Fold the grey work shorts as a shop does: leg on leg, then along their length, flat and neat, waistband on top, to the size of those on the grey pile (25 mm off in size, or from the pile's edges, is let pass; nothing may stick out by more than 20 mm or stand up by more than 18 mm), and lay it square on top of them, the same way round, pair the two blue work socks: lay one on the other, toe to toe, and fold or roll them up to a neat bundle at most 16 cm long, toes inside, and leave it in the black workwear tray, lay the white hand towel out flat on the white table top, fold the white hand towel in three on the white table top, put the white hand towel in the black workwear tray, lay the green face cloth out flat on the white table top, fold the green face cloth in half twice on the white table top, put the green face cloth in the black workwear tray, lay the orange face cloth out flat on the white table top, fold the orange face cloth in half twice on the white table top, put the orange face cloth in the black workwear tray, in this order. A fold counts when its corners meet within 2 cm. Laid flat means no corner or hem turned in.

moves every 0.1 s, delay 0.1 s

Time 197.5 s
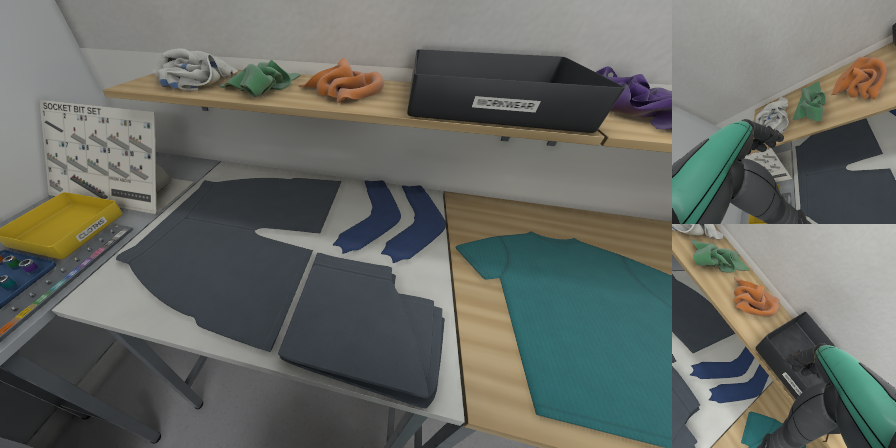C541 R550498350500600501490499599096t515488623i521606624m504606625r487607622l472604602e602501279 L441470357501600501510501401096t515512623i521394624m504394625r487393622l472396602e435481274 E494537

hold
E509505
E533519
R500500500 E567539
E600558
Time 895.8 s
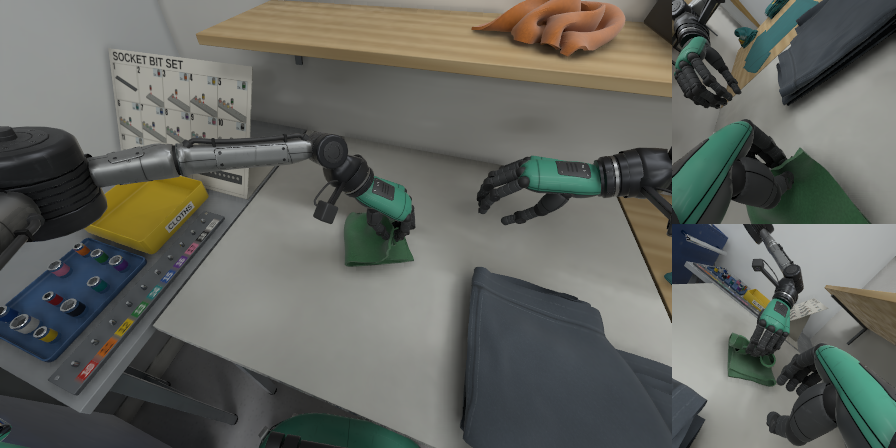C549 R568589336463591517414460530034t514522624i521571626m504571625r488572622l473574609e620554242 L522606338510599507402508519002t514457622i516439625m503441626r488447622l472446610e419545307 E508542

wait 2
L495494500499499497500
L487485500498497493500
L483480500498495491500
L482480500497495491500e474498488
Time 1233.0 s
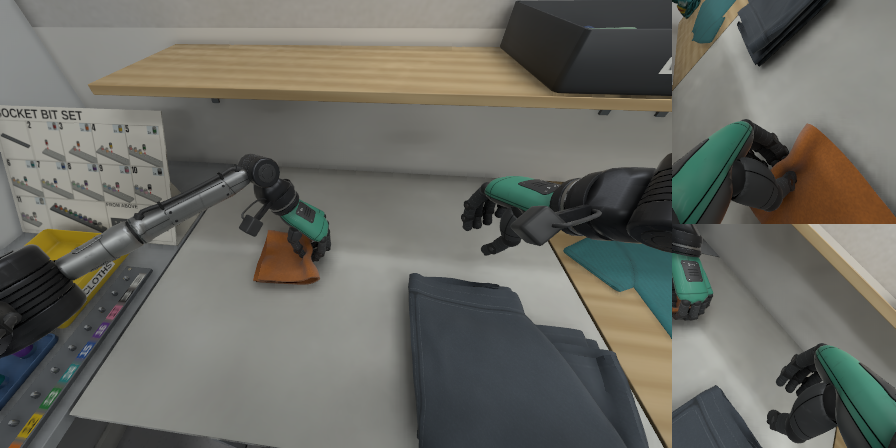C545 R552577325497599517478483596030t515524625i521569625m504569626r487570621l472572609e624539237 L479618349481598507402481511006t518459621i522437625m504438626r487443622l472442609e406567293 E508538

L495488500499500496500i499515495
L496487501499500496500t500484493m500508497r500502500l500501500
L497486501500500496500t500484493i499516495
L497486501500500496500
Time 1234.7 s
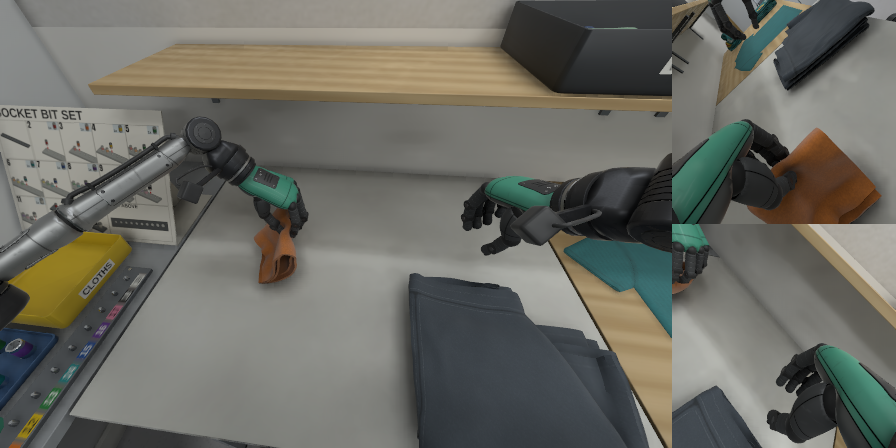C545 R552577325497599517477483596030t515524625i521569625m504569626r487570621l472572609e624539237 L469597349504600504400504508005t518459622i521438626m504440626r487446622l472444609e395562286 E508538

L493477497499492494500
L497478496499489494500
L498478495498488494500
L497477495498489495500e486488488
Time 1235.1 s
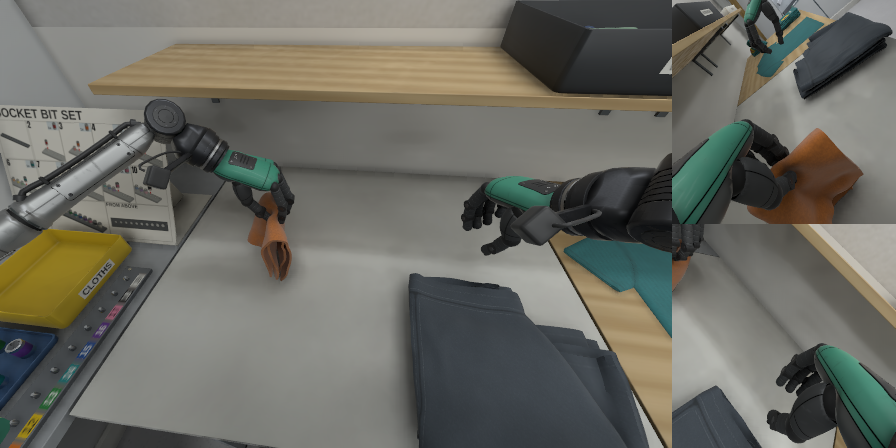C545 R552577325497599517478483596030t515524625i521569625m504569626r487570621l472572609e624539237 L465587348514599503401514497005t518458622i521438626m504440626r487446622l472444609e389559282 E508538

L497477495499489495500
L499476495500488495500
L501476494501487495500
L502475494502486495500
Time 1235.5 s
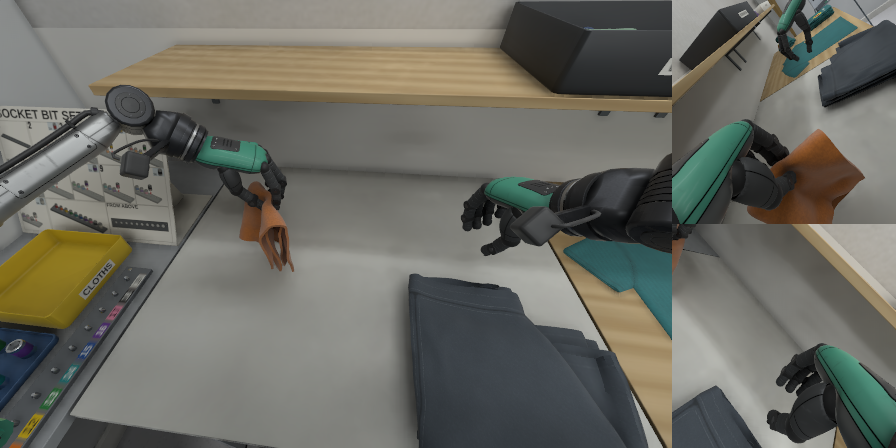C545 R552577325497599517478483596030t515524625i521569625m504569626r487570621l472572609e624539237 L465577346520598505404521480005t517458622i521438626m504440626r487446622l472444609e383555277 E508538

L502475493502486496500
L502474493502486496500
L502474493502486496500
L502474494502486496500
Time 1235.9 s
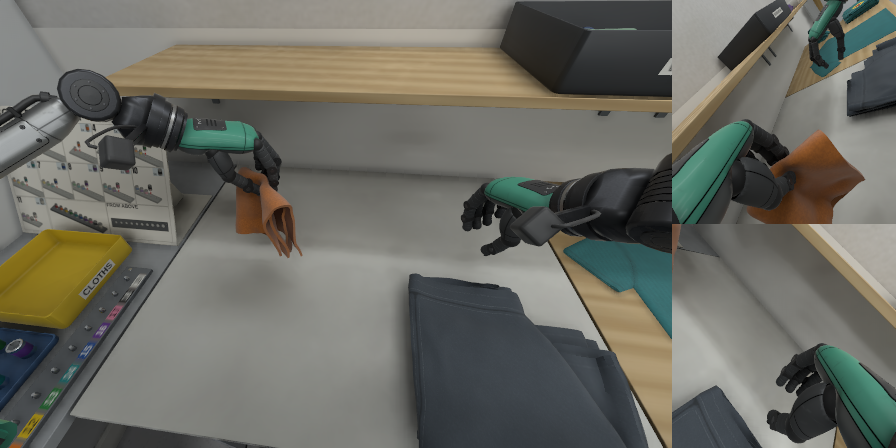C545 R552577325497599517478483596030t515524625i521569625m504569626r487570621l472572609e624539237 L466566344525596512412528461005t517458622i522438626m504440626r487446622l472444609e378548270 E508538

L502475494503486496500
L503475493503486495500
L503474493502486495500
L502474493502486496500
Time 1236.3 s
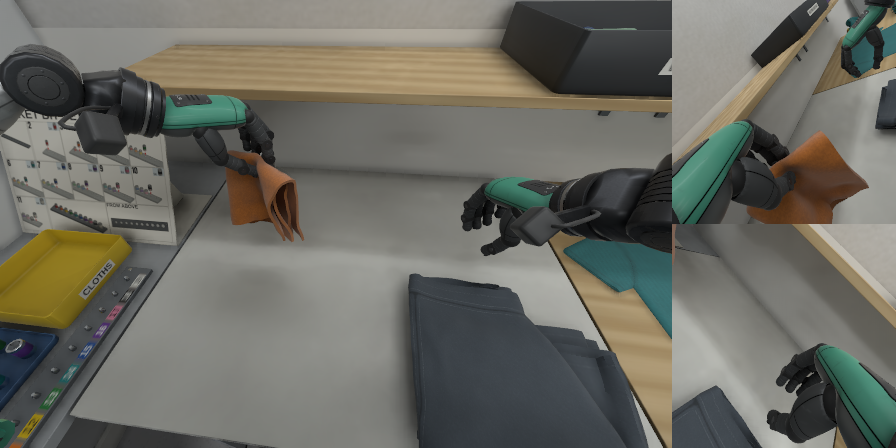C545 R552577325497599517478483596030t515524625i521569625m504569626r487570621l472572609e624539237 L467555341527594522424535445005t516458622i522438626m504439626r487446622l472444609e374542265 E508538

L502474494503486496500
L503473494503486496500
L504470495503486497500
L504468496503487498500
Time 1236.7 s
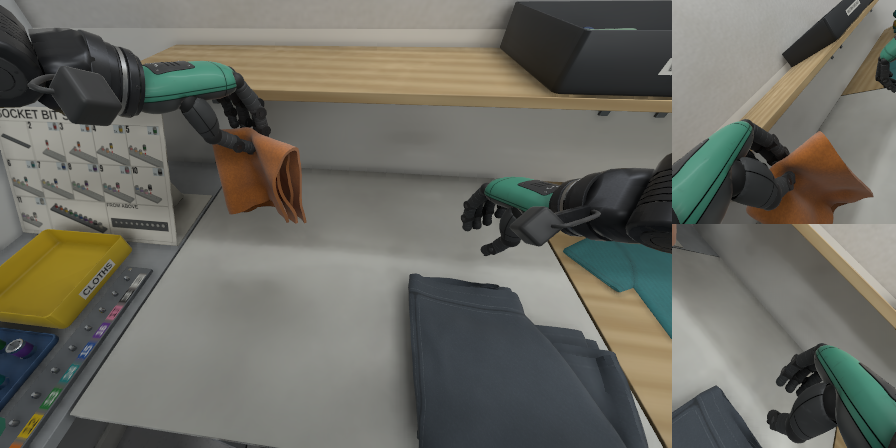C545 R552577325497599517478483596030t515524625i521569625m504569626r487570621l472572609e624539237 L468543339527591531440541432005t516458622i522438626m504439626r487446622l472444609e374538263 E508538

L504468497504488498500
L504468496504488498500
L505468496504487498500
L505468496504487499500e519495532
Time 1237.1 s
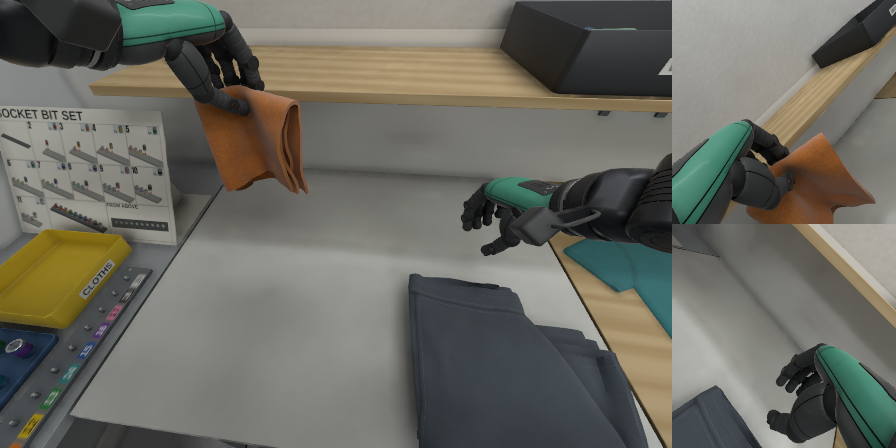C545 R552577325497599517478483596030t515524625i521569625m504569626r487570621l472572609e624539237 L469529337524588540455547424005t516458622i522438626m504439626r487446622l472444609e378541272 E508538

L505468496504488499500
L504468496504488498500
L504469496504487498500
L505469499503488499500
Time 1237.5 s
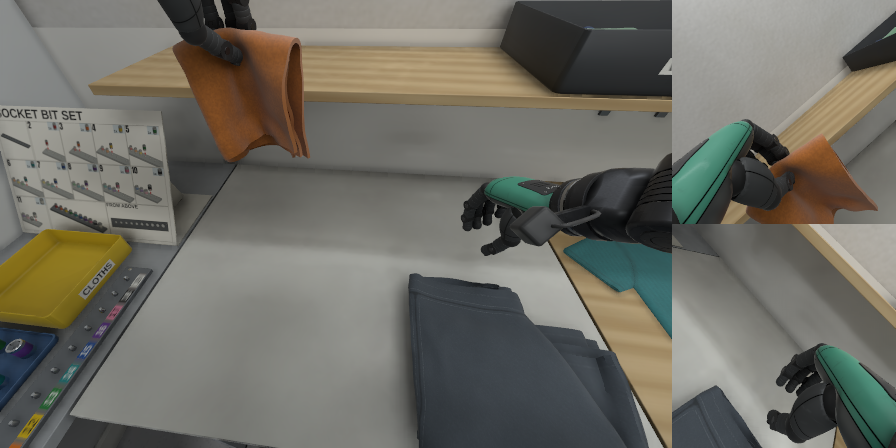C545 R552577325497599517478483596030t515524625i521569625m504569626r487570621l472572609e624539237 L471515336518585549471552420005t515458622i522438626m504439626r487445623l472444609e386537285 E508538

L505469503503491500500
L505470507503492500500
L504470508503492500500
L504470507504493499500
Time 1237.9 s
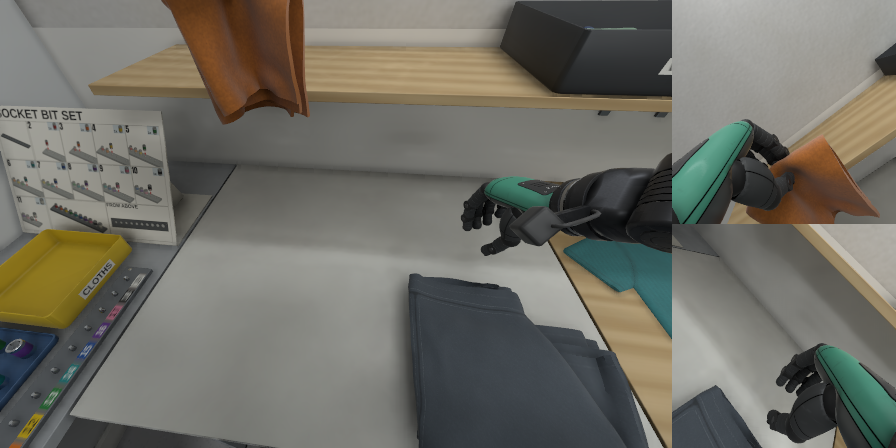C545 R552577325497599517478483596030t515524625i521569625m504569626r487570621l472572609e624539237 L473502337511583555484556419005t515458622i522438626m504439626r487445623l472444609e397529295 E508538

L504470507504493499500
L505470508503493500500e515474505
L505470508503492500500e510470499
L503477505503494500500e508477498
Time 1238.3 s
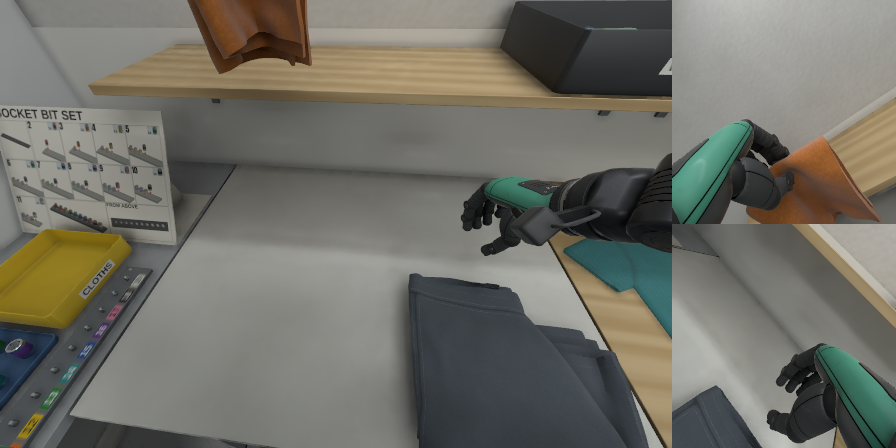C545 R552577325497599517478483596030t515524625i521569625m504569626r487570621l472572609e624539237 L475489341505581559493559420005t515458622i522438626m504439626r487445623l472444609e405519299 E508538

L501489502
hold
L499500500
hold
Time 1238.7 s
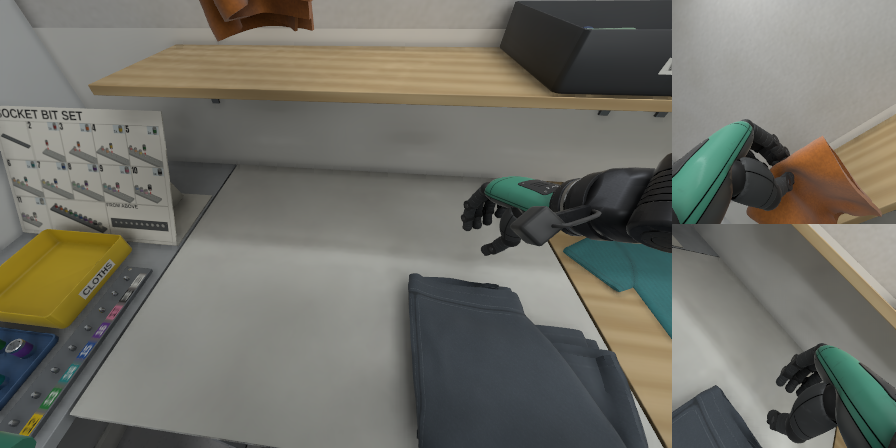C545 R552577325497599517478483596030t515524625i521569625m504569626r487570621l472572609e624539237 L475483342502579561497561421005t515458622i522438626m504439626r487445623l472444609e407513299 E508538

hold
hold
hold
hold
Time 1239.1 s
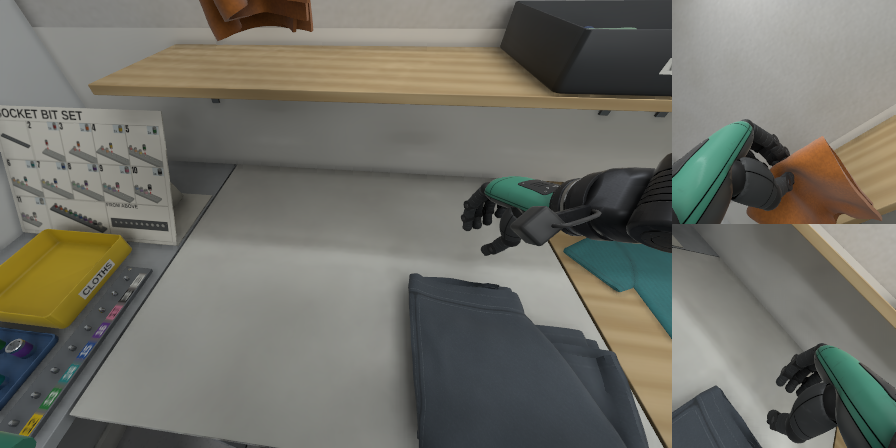C545 R552577325497599517478483596030t515524625i521569625m504569626r487570621l472572609e624539237 L475483342502579561497561421005t515458622i522438626m504439626r487445623l472444609e407513299 E508538

hold
E493499
E473497
E442493
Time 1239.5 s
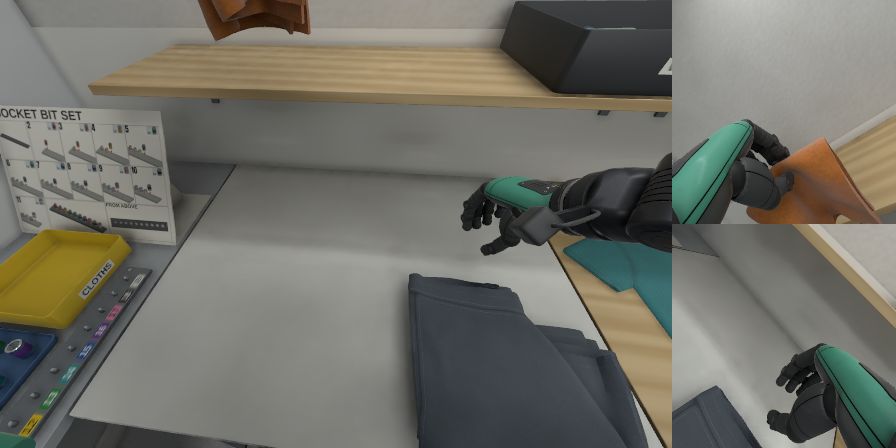C545 R551577325497599517477483596030t515524625i521569625m504569626r487570621l472572609e624539238 L475483342502579561498561421005t515458622i522438626m504439626r487445623l472444609e407513298 E508538

E409489
E380486
E360484
E351483
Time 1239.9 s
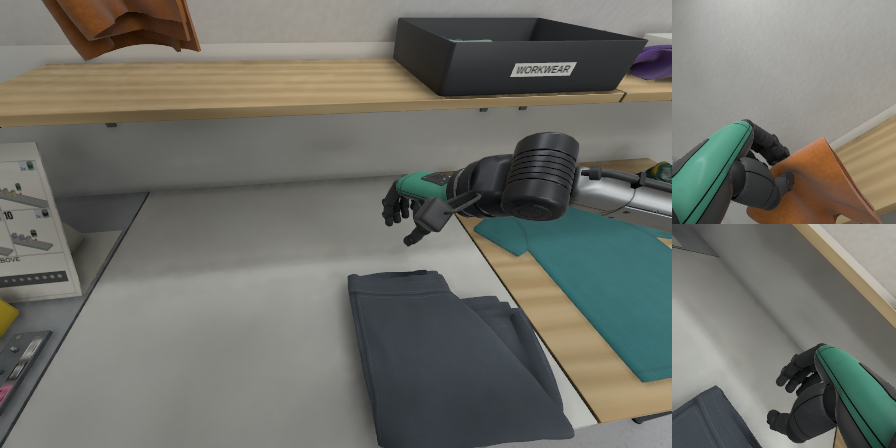C542 R518578337491599515447483583030t515524625i521569625m504569626r487570621l472572609e615540278 L441484328482579559523561424005t515458622i522438626m504439626r487445623l472444609e390514265 E489536

E354483
E369485
E394488
E427492
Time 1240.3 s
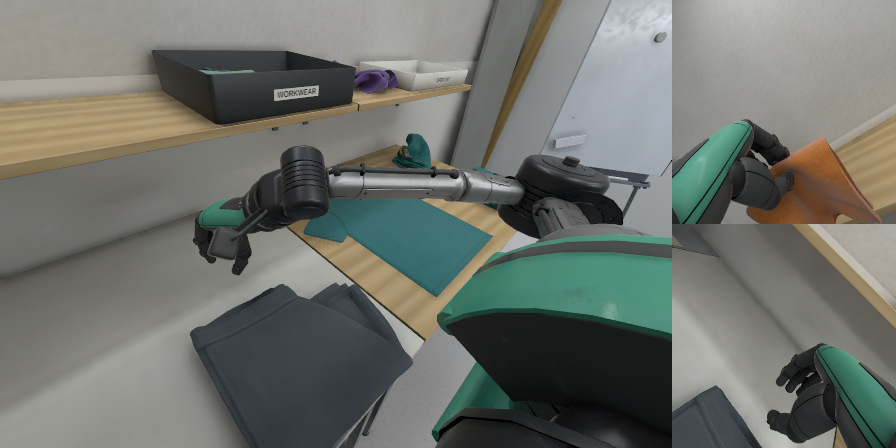C536 R453580329484599507408483536030t515524625i521569625m504569626r487570621l472572609e566542338 L395486276451579537563561453005t515458622i522438626m504439626r487445623l472444609e391516195 E453532

hold
hold
hold
hold
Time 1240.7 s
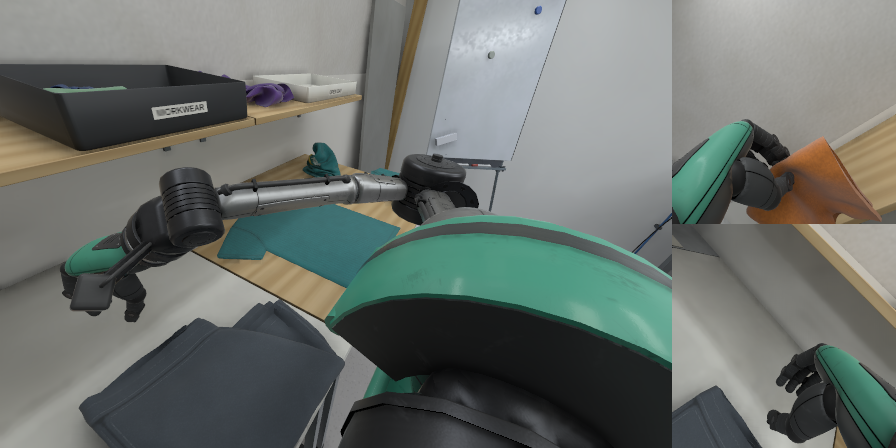C533 R430581314483599503402483513030t515524625i521569625m504569626r487570621l472572609e538543351 L387487249443579523573561470005t515458622i522438626m504439626r487445623l472444609e404517170 E438530

hold
hold
hold
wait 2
B499498500
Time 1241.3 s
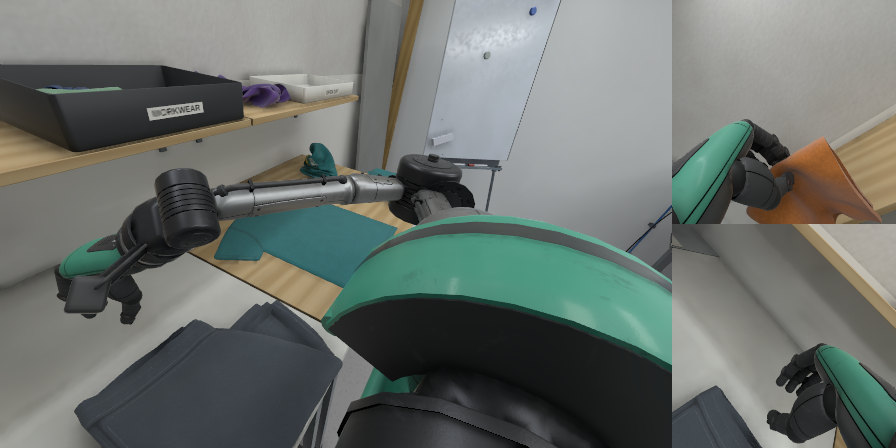C533 R430581314483599503402483512030t515524625i521569625m504569626r487570621l472572609e537543351 L387487248443579523573561470005t515458622i522438626m504439626r487445623l472444609e404517169 E438530

B496493501
B492485501
L504498502500499501500 B487476502
B483469502
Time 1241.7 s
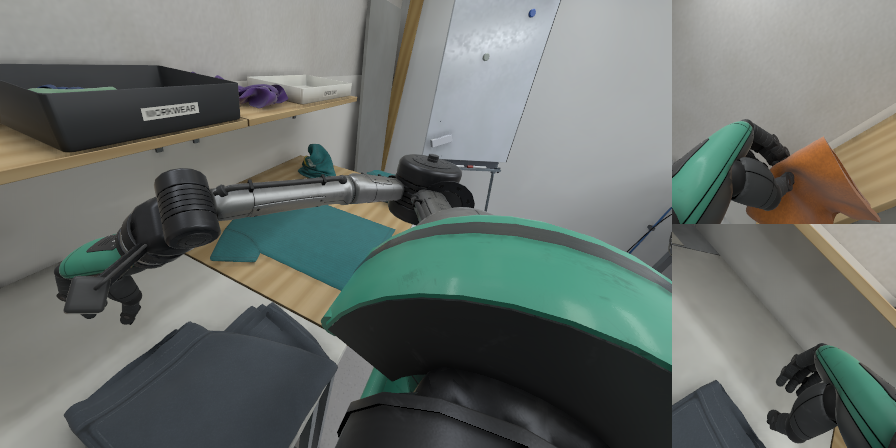C532 R430581314484599503402484512030t515524625i521569625m504569626r487570621l472572609e537543351 L387487248444579523574561471005t515458622i522438626m504439626r487445623l472444609e404517169 E438530

B481464503
B479461503
B478460503
B479461503
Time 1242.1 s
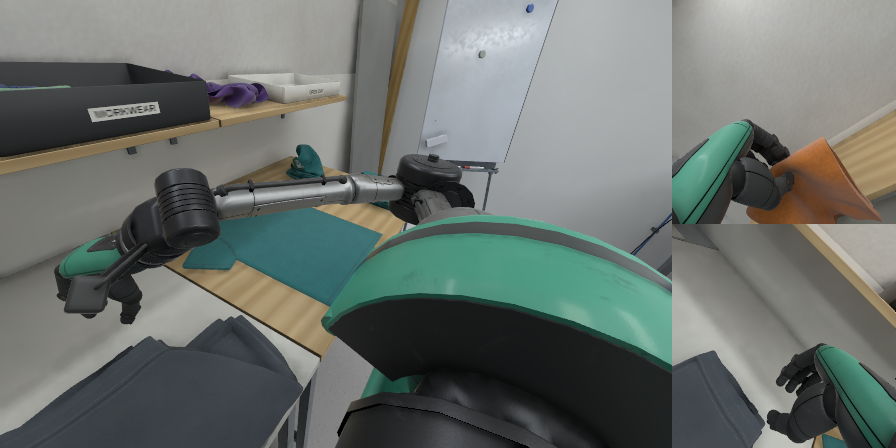C533 R430581314483599502402483512030t515524625i521569625m504569626r487570621l472572609e535543350 L387487248443579523573562471005t515458622i522438626m504439626r487445623l472444609e402517168 E438530

B481463503
B483468502
B486475502
B490483501
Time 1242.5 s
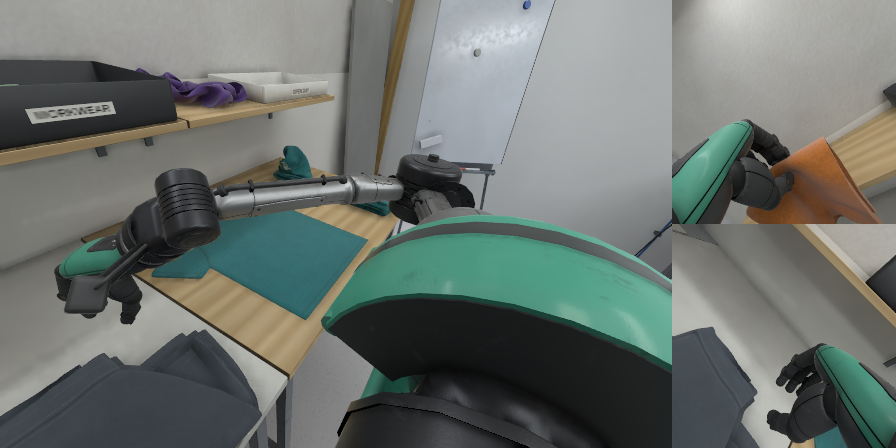C533 R430581314483599502402483512030t515524625i521569625m504569626r487570621l472572609e535543350 L387486248443579523573562471005t515458622i522438626m504439626r487445623l472444609e402517168 E438530

B495491501
B499492499
B501483497
B501471496
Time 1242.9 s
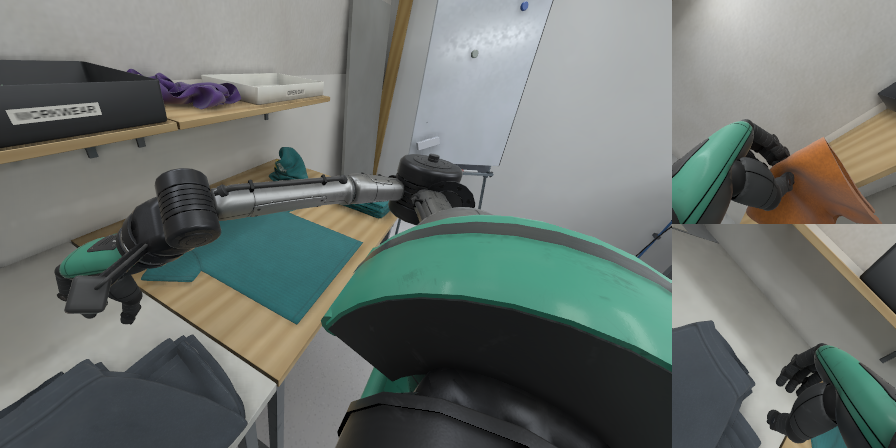C532 R430581314483599503402483512030t515524625i521569625m504569626r487570621l472572609e537543352 L387487248443579523573562471005t515458622i522438626m504439626r487445623l472444609e404517170 E438530

B501463495
B500464494
B500474495
B500489498
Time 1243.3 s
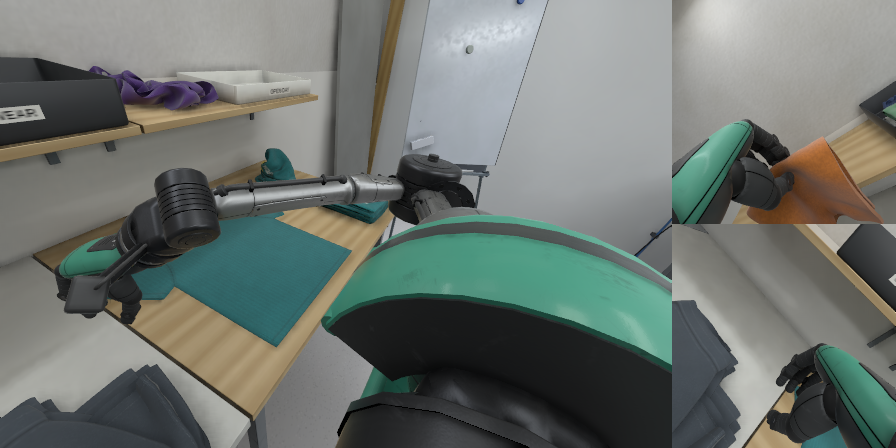C533 R430581313483599502402483512030t515524625i521569625m504569626r487570621l472572609e535543348 L387486248443579522573562470005t515458622i522438626m504439626r487445623l472444609e402517166 E438530

hold
B501500500
R500500499500500500500 B501498500
B500496499
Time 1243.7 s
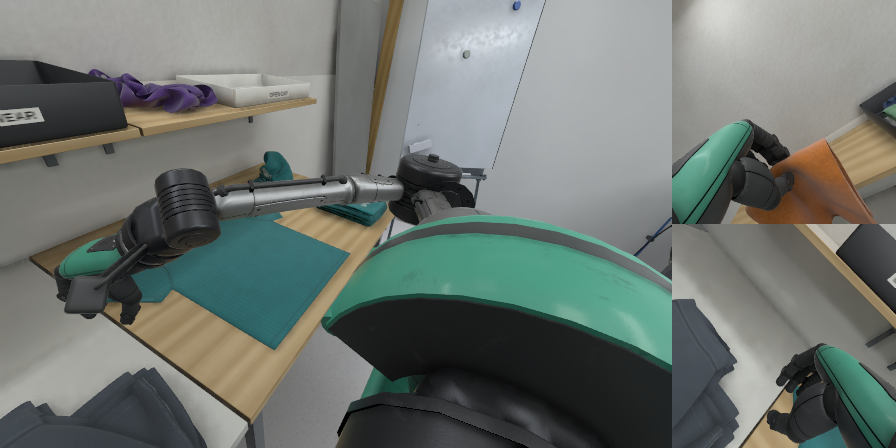C532 R430581314483599503402483512030t515524625i521569625m504569626r487570621l472572609e538543353 L387487248443579523573562472005t515458622i522438626m504439626r487445623l472444609e405517171 E438530

B500495499
R501499500 B500495499
B500495499
B500494499
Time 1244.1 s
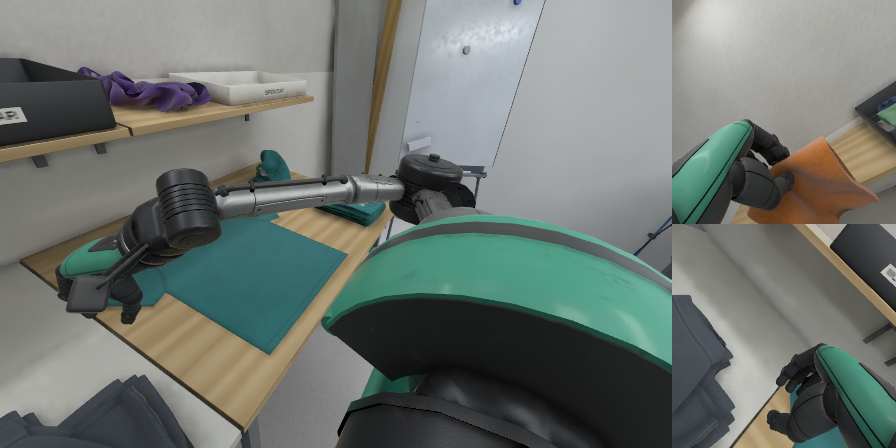C533 R430581314483599502402483512030t515524625i521569625m504569626r487570621l472572609e537543351 L387486248443579523573562471005t515458622i522438626m504439626r487445623l472444609e404517169 E438530

B500493499
B500492499
L502499502500500500500 B500491499
B500491499
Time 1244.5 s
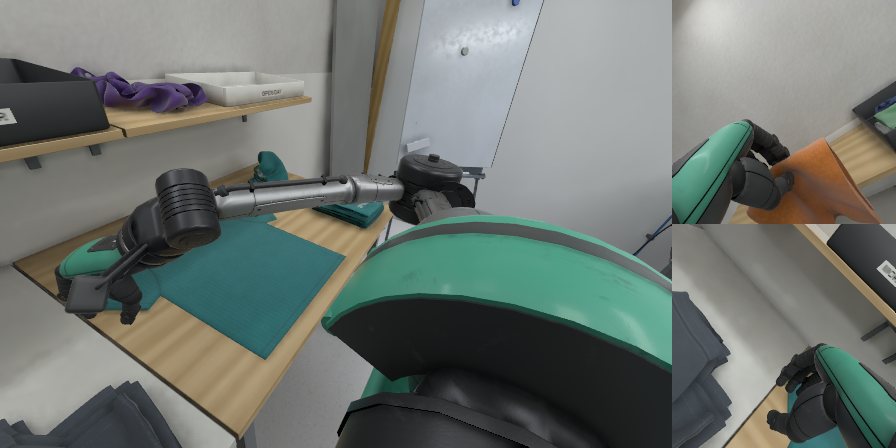C533 R430581314483599502402483512030t515524625i521569625m504569626r487570621l472572609e537543351 L387487248443579523573562471005t515458622i522438626m504439626r487445623l472444609e404517169 E438530

B500491498
B501490498
L500500500 B501489499
B500489499
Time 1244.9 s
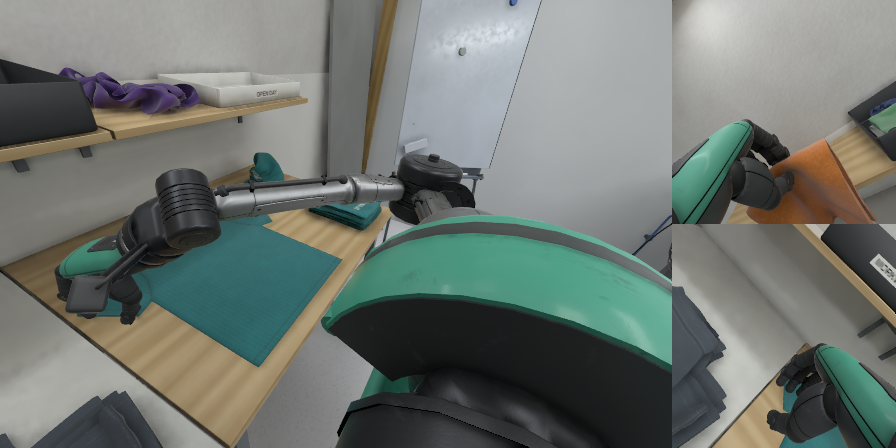C532 R430581314483599502402483512030t515524625i521569625m504569626r487570621l472572609e537543351 L387487248443579523573561471005t515458622i522438626m504439626r487445623l472444609e404517169 E438530

B500489498
B500490498
B500490498
B500489498
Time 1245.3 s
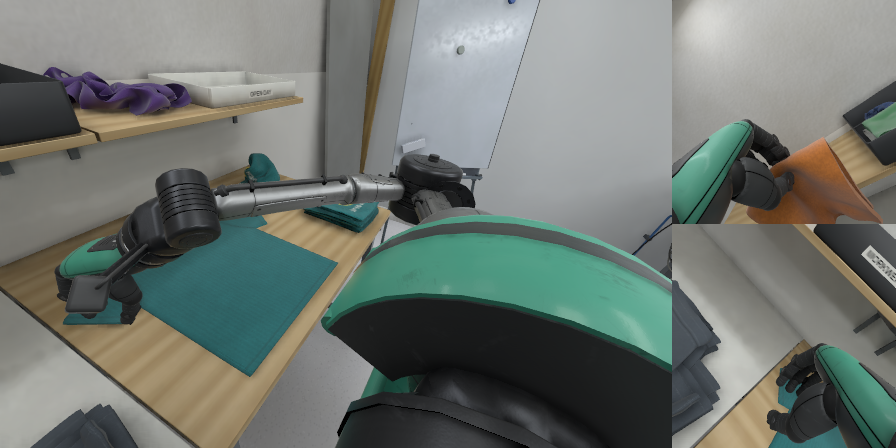C533 R430581314483599502402483512030t515524625i521569625m504569626r487570621l472572609e537543351 L387487248443579523573561471005t515458622i522438626m504439626r487445623l472444609e404517169 E438530

B501489498
B501490499
B500490499
B500490498
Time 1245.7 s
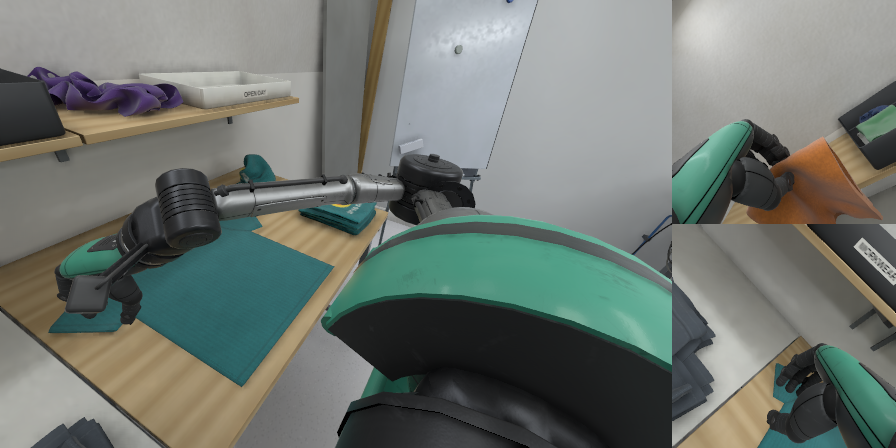C533 R430581314483599502402483512030t515524625i521569625m504569626r487570621l472572609e537543350 L387487248443579523573561471005t515458622i522438626m504439626r487445623l472444609e404517169 E438530

B500491498
B500492499
B500492499
B500493499
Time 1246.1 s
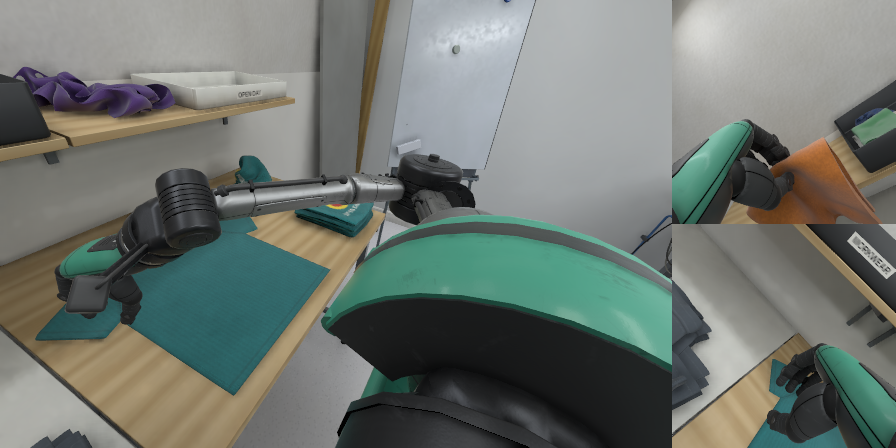C533 R430581314483599502402483512030t515524625i521569625m504569626r487570621l472572609e537543351 L387487248443579523573561471005t515458622i522438626m504439626r487445623l472444609e404517169 E438530

B500494499
B500494499
B500495499
B500496499
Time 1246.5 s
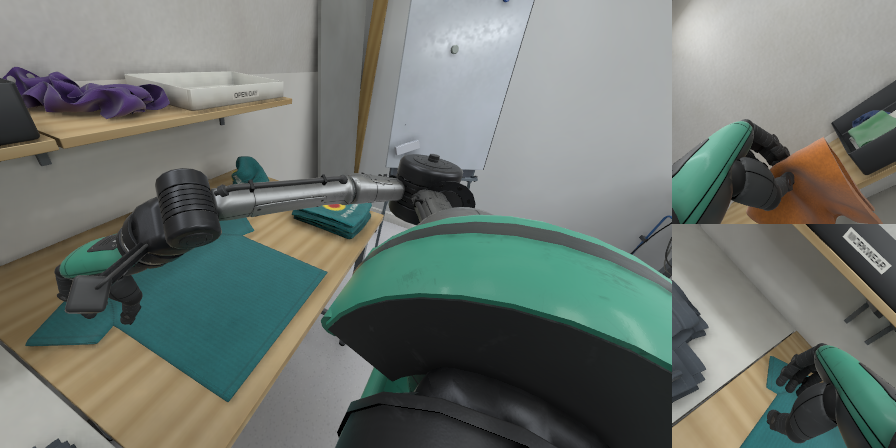C533 R430581314483599502402483512030t515524625i521569625m504569626r487570621l472572609e537543351 L387487248443579523573561471005t515458622i522438626m504439626r487445623l472444609e404517169 E438530

hold
B500498500
hold
hold
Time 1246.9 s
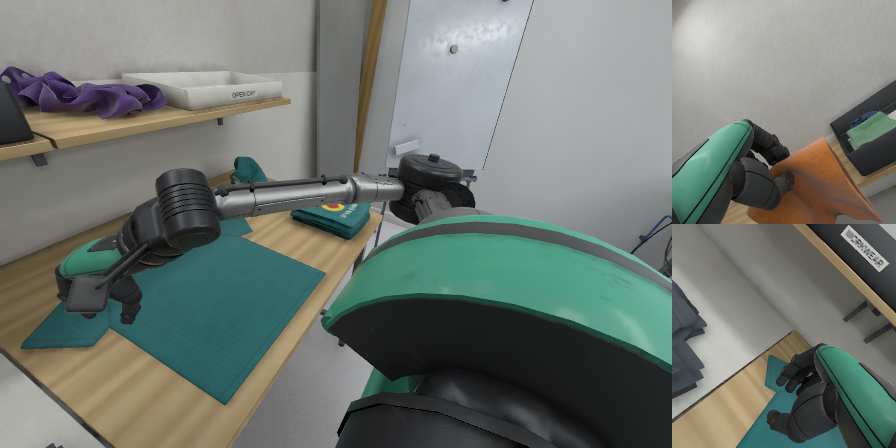C533 R430581314483599502402483512030t515524625i521569625m504569626r487570621l472572609e537543351 L387487248443579523573561471005t515458622i522438626m504439626r487445623l472444609e404517170 E438530

hold
hold
hold
hold
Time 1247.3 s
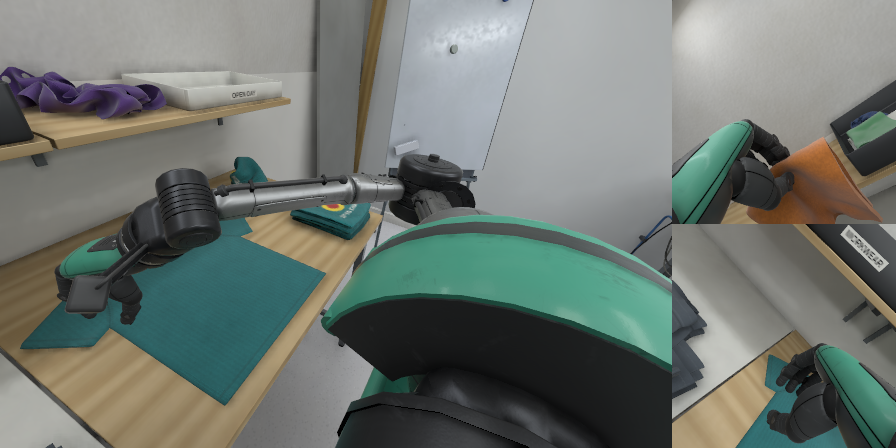C533 R430581314483599502402483512030t515524625i521569625m504569626r487570621l472572609e537543351 L387487248443579523573561471005t515458622i522438626m504439626r487445623l472444609e404517170 E438530

hold
hold
hold
hold
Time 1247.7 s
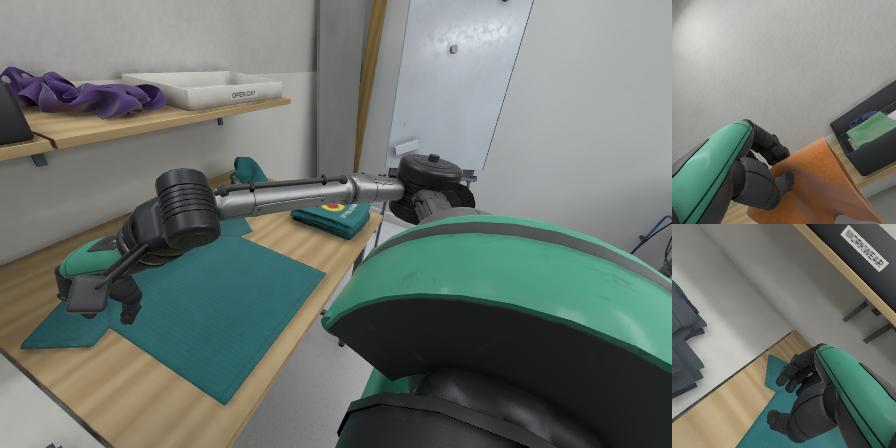C533 R430581314483599502402483512030t515524625i521569625m504569626r487570621l472572609e537543351 L387487248443579523573561471005t515458622i522438626m504439626r487445623l472444609e404517170 E438530

hold
hold
hold
hold
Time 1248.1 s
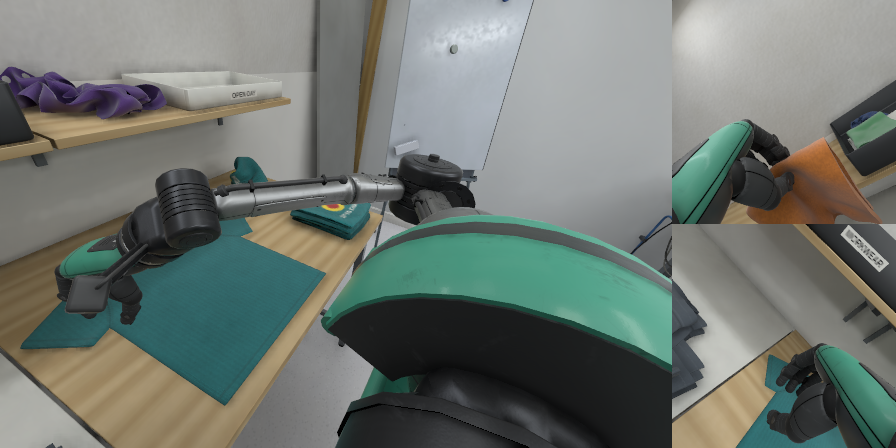C533 R430581314483599502402483512030t515524625i521569625m504569626r487570621l472572609e537543351 L387487248443579523573561471005t515458622i522438626m504439626r487445623l472444609e404517170 E438530

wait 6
E505498
E525494
E554486
E588478
E617470
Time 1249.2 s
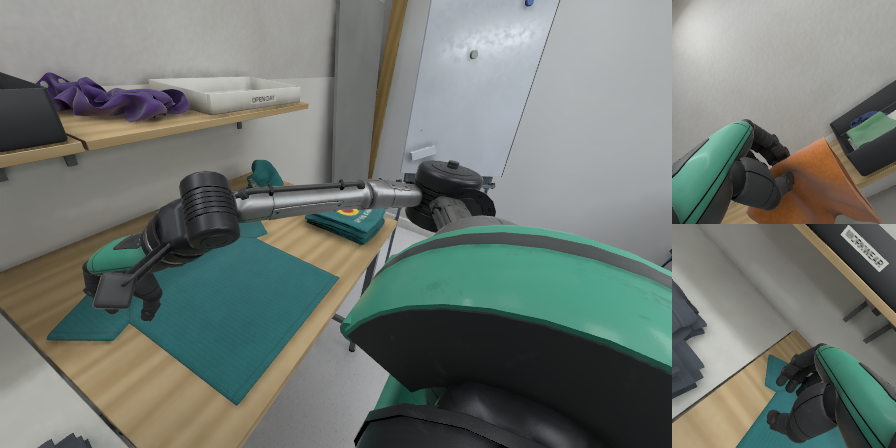C532 R437581319483599504404483521030t515524625i521569625m504569626r487570621l472572609e548543347 L389487258445579528570561464005t515458622i522438626m504439626r487445623l472444609e399517178 E443529

E638464
E648462
E647462
E634466
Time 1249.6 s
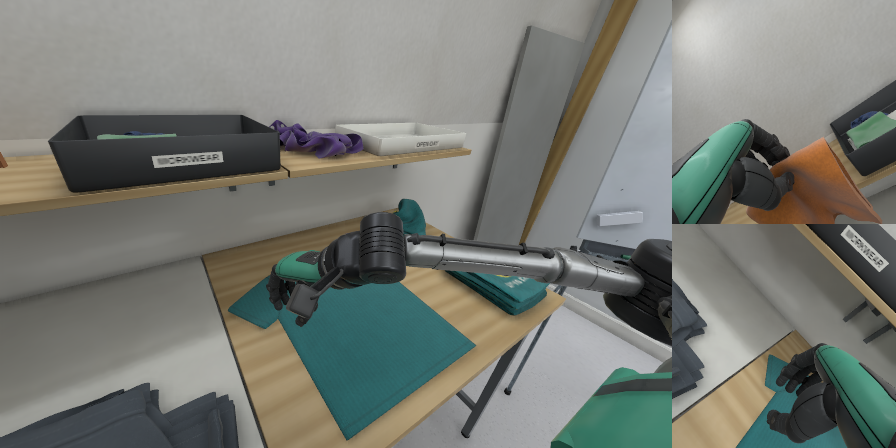C526 R492583337488599512429483568030t515524625i521569625m504569626r487570621l472572609e601545303 L419489309468579552542561433005t515458622i522438626m504439626r487445623l472444609e386519236 E475521

E610472
E577480
hold
hold
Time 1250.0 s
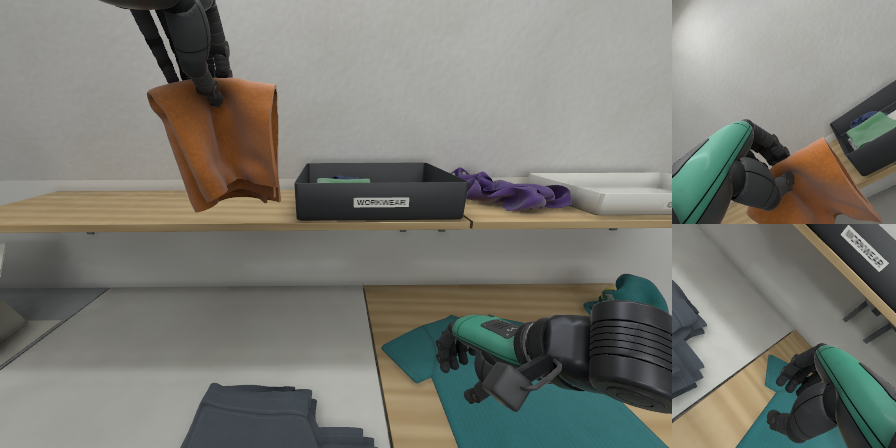C520 R545585325495599516471483594030t515524625i521569625m504569626r487570621l472572609e623547242 L468491337498579561503561421005t515458622i522438626m504439626r487445623l472444609e403521289 E504513

hold
hold
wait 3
E497505
E486524
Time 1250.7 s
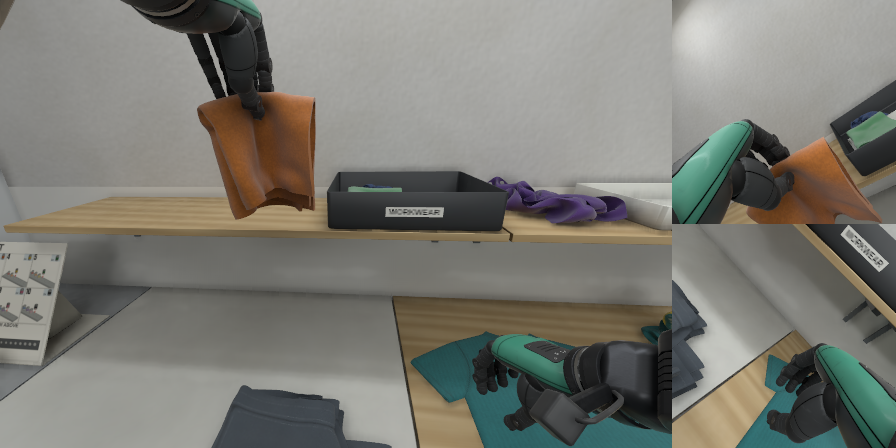C519 R551586322496599517477483596030t515524625i521569625m504569626r487570621l472572609e624548234 L475491339501579561498561421005t515458622i522438626m504439626r487445623l472444609e407522295 E508512

E469555
E449589
E432617
E422633
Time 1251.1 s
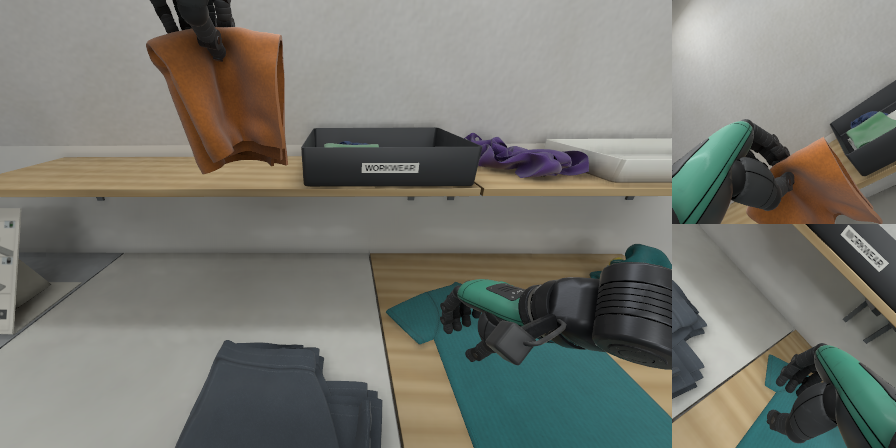C529 R541582328494599516467483593030t515524625i521569625m504569626r487570621l472572609e622544248 L463487337495579561507561421005t515458622i522438626m504439626r487445623l472444609e401518286 E502523

E421636
E427625
E442601
E462566
